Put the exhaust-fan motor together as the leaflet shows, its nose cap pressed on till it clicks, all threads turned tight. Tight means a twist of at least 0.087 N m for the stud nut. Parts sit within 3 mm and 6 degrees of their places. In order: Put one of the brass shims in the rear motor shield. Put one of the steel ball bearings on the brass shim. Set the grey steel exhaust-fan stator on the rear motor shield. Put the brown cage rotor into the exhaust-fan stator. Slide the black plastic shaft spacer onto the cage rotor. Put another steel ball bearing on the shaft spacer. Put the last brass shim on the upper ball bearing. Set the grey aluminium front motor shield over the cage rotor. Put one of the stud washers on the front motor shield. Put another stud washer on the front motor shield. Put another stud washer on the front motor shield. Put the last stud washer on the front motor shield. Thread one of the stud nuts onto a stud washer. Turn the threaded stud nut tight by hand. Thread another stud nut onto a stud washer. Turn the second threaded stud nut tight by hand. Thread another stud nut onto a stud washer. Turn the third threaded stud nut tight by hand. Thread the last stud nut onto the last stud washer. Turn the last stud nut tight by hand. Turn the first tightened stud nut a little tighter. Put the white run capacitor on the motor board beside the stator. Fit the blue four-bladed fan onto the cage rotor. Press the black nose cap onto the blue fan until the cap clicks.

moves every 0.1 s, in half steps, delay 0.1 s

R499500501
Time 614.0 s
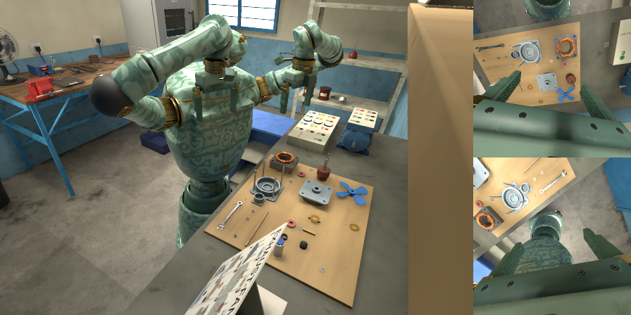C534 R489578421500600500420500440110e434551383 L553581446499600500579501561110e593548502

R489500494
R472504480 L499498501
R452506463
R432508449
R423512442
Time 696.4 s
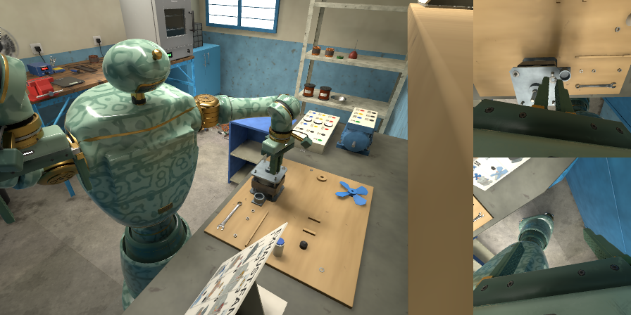C534 R419582332500600500427501432110e357560314 L537624415500600500429500429013e551593482

L500510500
L500510503
L500510503
L500510500
L500510500e500516500
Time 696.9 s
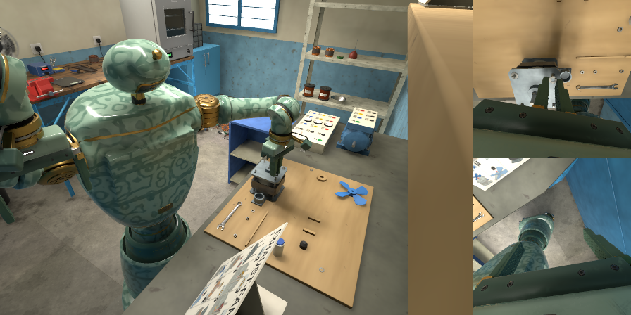C534 R420582332500600500427501432110e357560314 L537627415500600500429500429013e551594482

L500510500e500512503
L498512501e499506506
L498510501
L498510501
L500510500500500500510
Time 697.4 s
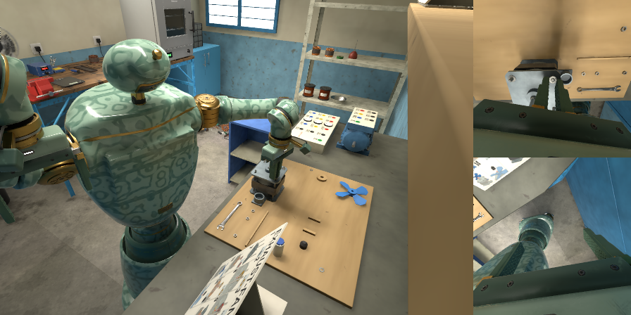C534 R419582332500600500427501432110e357560314 L537630415500600500429500429013e551596483

L500506500
L500502500
hold
hold
L500464500
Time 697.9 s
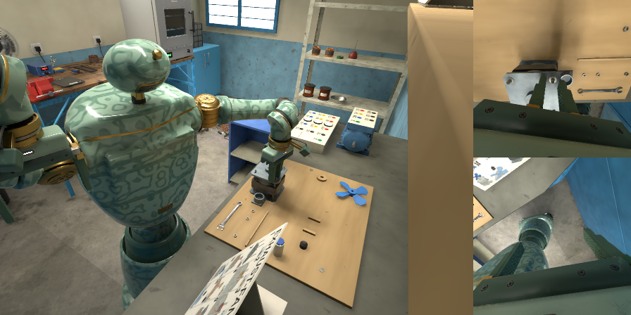C534 R420582332500600500427501432110e357560314 L537631415500600500429500429023e551597483

L502436493
L512458464
L524498434
L532524415
L535534406
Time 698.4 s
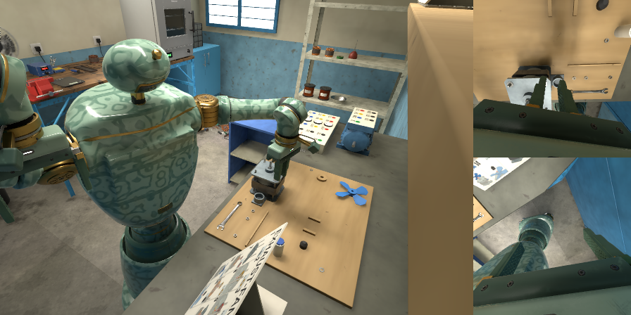C534 R420582332500600500427500432110e357560314 L543626400500600501429500429023e554594470

L535538403
L536538402e498506417
L538536403
L538536403
L536538404
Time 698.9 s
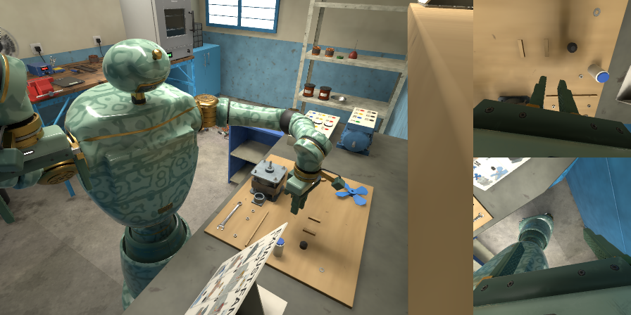C534 R420582332500600500427500432110e357560314 L552635376499600501429500429023e552596446

L537538402497500497500
L536536402
L536536404
L530534422
L522530441
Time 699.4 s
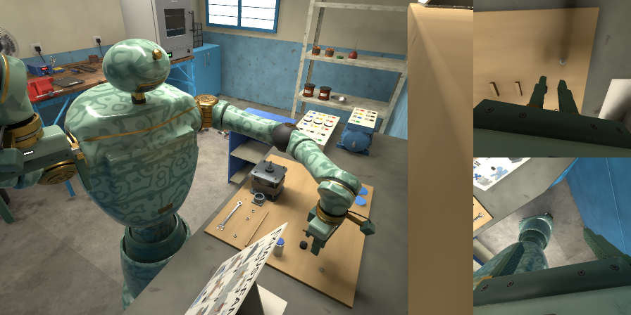C534 R420582332500600500427500432110e357560314 L562645351499600501429500429023e541597419

L512518467
hold
hold
hold
L500516500
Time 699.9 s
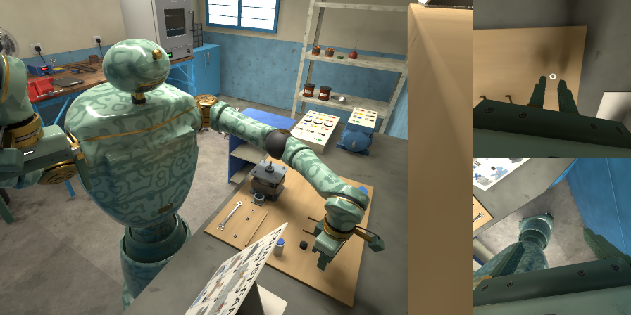C534 R420582332500600500427501432110e357560314 L563648346500600500429500429023e538597414

L499530498500502500500
L497528500
L498518501
L500512503
L500506500
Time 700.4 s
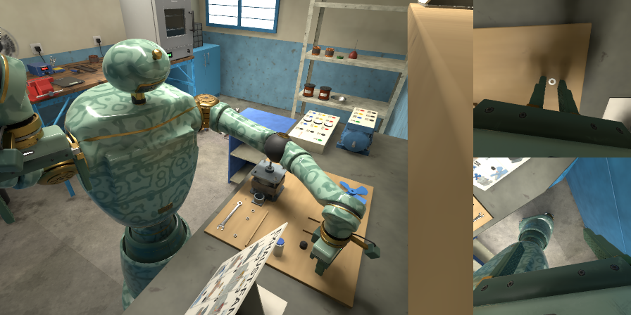C534 R419582332500600500427501432110e357560314 L563654346500600500429500430023e537601414

L500504500
hold
L498502501500500500487
hold
hold
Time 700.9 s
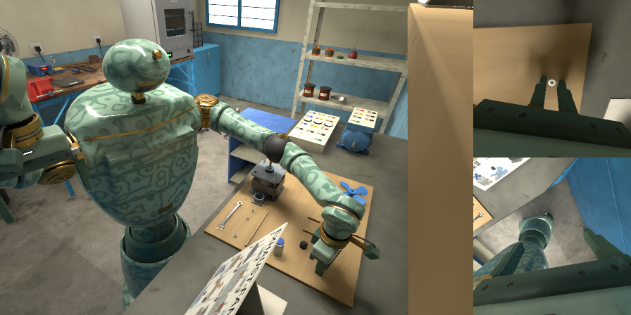C534 R419582332500600500427501432110e357560314 L563654346500600500429500430013e537601414

L501502502
hold
hold
L500468500
L501434502
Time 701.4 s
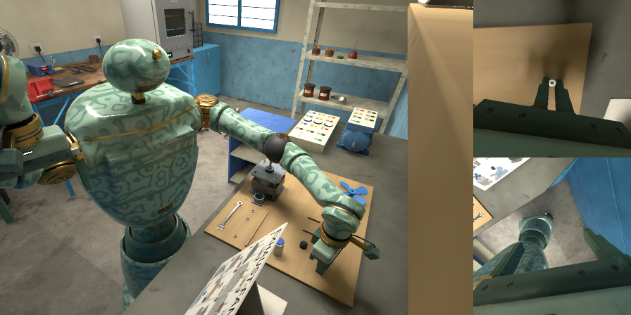C534 R420582332500600500427501432110e357560314 L563652346500600500429500430013e537599414

L500412503
L498414501
L498446501
L498480501
hold
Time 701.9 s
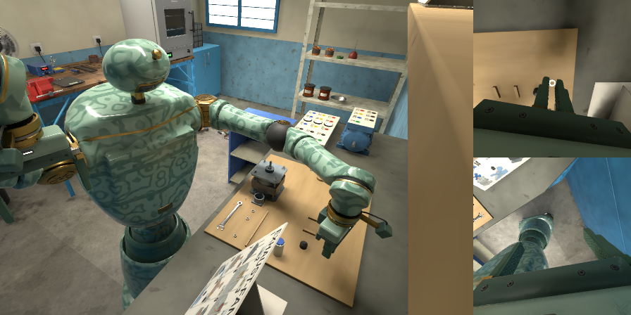C534 R419582332500600500427501432110e357560314 L563636346500600500428500430013e537590413

hold
hold
B496505495
B488513486
B481522476
B475529469
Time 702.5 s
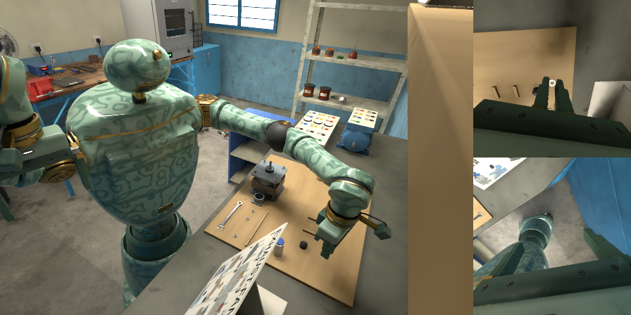C534 R417582336500600501425501434110e353560324 L561636347500600500427500432013e537590416

B470534464
B468538460
B469537460
B470535463
B474529469
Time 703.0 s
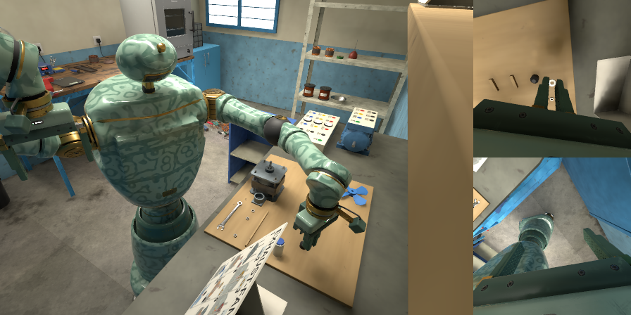C534 R406582363500600500416500445110e341560359 L550636353500600500418500443013e536590424

B480522475
B487514485
hold
hold
hold
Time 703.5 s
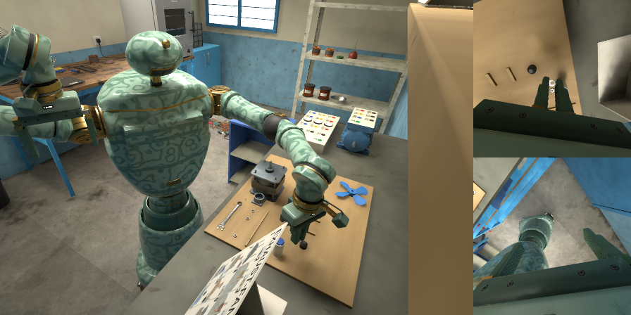C534 R402582375500600500413501450110e338560372 L546636355500600500414500449013e536590427

hold
hold
hold
hold
L487492533
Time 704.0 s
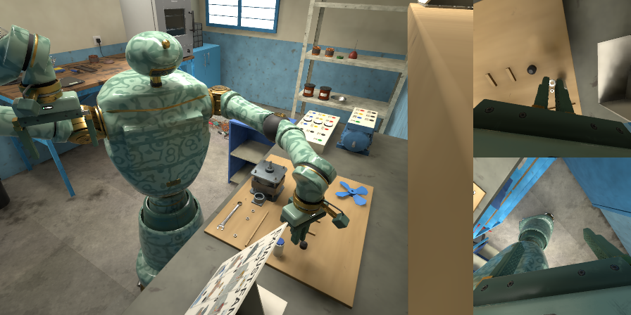C534 R402582374500600500413501450110e338560372 L546636355500600500414500449013e536590427

L476484567
L470482591
L467480598
L463480600503502502500
L464480599
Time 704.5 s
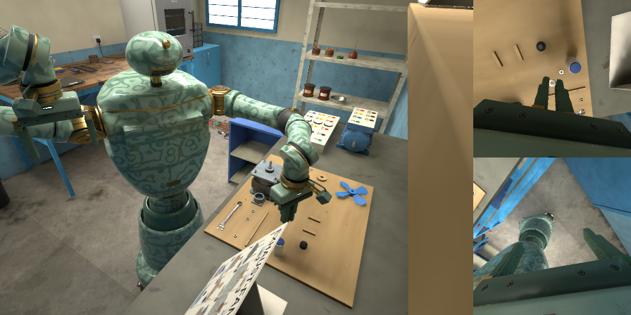C534 R403582374500600500413501450110e338560371 L539632375501600499414500449013e554591447

L465478600
L465478600502502501500e529506563
L464478599
L464480599
L464480599503502502500
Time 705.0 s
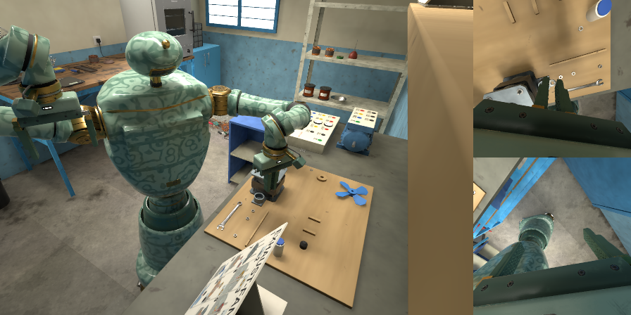C534 R402582375500600500413501450110e338560371 L528626405501600499413500450013e562592465

L466482595
L472492582
L478504561
L489506534
L496502512
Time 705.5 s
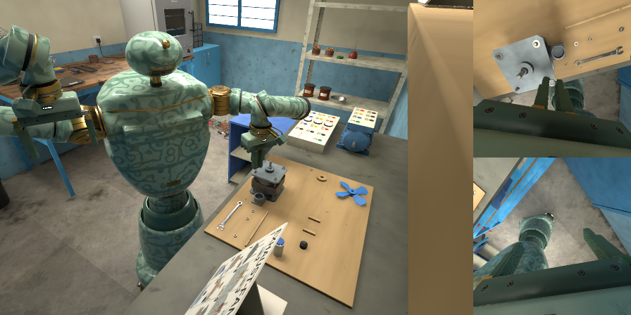C534 R402582375500600500413501450110e338560371 L522624423500600500413500451013e565593477

hold
hold
L500500500
L502504501
L502508501
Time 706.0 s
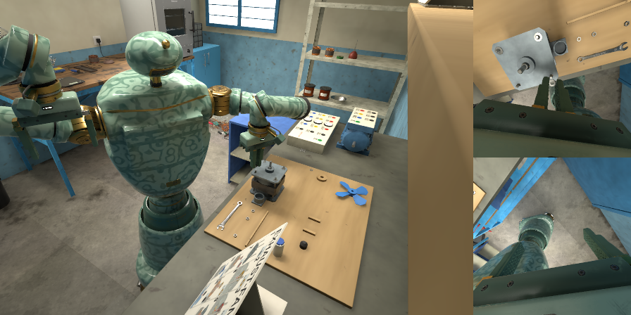C534 R402582375500600500413501450110e338560371 L522625424500600500413500451013e565593477

L502510501
L502510501
L502510501
L500510500
L499510502
